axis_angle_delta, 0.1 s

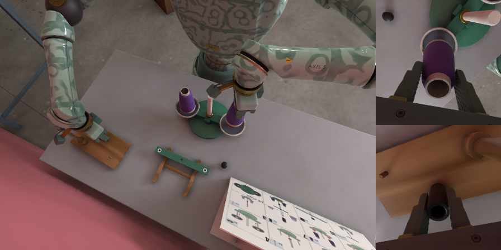R 631 -253 43, 0 2 -100, -18 -98 -2, 25. L 405 178 183, 0 0 -100, -91 -42 0, 46. Base. Camera 701 192 748, -31 -22 -93, -41 91 -8

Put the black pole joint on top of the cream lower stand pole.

right position: 0.1 0.0 -0.1; rotation: -0.04 1.00 0.04 0.2; gripper: 0.1
left position: 0.1 0.0 -3.0; rotation: -0.57 -0.81 -0.16 0.2; gripper: 3.6
base: 0.0 0.0 0.0
